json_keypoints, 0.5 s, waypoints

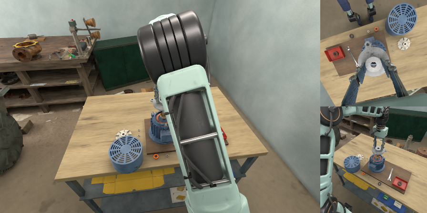R 575 40 267, 0 -1 -100, 1 100 -1, 53. Base. Head -7 40. Camera 4 125 709, 76 -9 -65, -11 -99 0
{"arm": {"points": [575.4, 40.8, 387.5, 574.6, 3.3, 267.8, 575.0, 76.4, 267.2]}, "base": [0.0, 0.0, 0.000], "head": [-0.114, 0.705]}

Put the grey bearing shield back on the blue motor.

{"arm": {"points": [574.2, 42.0, 348.7, 573.7, 8.1, 229.2, 574.2, 71.9, 228.1]}, "head": [-0.113, 0.704]}
